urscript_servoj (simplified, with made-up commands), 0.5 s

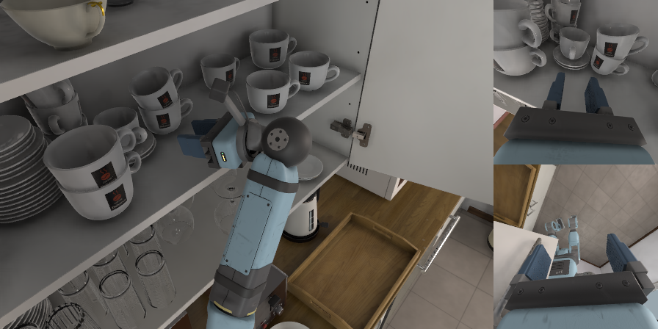R joints 148 30 -129 75 -44 101 -148, 591 -285 129, 0 0 -100, 0 -100 0, 94. L joints 150 64 -94 84 -149 104 40, 437 685 358, 42 88 -21, 90 -43 0, 36. Torso joints 389. Camera -68 591 714, 77 1 -64, -2 -100 -4
right: servoj([2.5916, 0.5268, -2.2445, 1.3133, -0.7601, 1.7678, -2.5747])
right: rq_move(0)
left: servoj([2.6207, 1.1107, -1.6336, 1.4669, -2.6079, 1.8204, 0.6956])
left: rq_move(157)
set_torso([0.389])

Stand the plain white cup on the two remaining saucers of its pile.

halt
